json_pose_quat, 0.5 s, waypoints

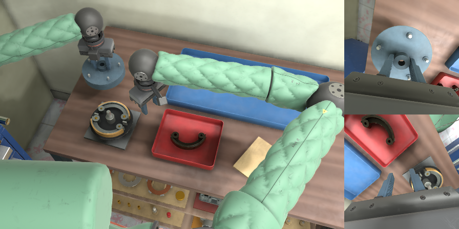R 594 -29 160, -1 0 -100, -82 58 1, 40. L 755 174 141, 0 0 -100, 0 -100 0, 39. Camera -19 -217 1149, 51 10 -85, 14 -99 -3
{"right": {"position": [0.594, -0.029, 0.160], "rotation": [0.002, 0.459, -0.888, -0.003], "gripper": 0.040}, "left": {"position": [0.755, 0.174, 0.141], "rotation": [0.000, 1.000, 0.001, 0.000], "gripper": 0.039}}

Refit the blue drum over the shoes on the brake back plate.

{"right": {"position": [0.636, -0.141, 0.177], "rotation": [0.001, 0.318, -0.948, -0.002]}, "left": {"position": [0.638, 0.134, 0.175], "rotation": [0.000, 1.000, 0.000, -0.001], "gripper": 0.000}}
